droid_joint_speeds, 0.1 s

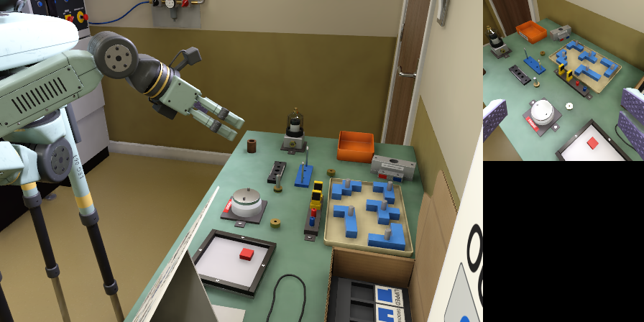R joints 69 110 -54 120 -54 56 2, 635 163 294, 37 69 -62, 89 -46 0, 120. Torso joints 601. Base. Camera 1083 -453 596, -49 74 -46, 84 54 -1

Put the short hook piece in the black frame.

[0.05, -0.04, 0.04, 0.01, 0.02, 0.03, -0.03, 0.00, 0.000, 0.029, 0.179, 0.00]
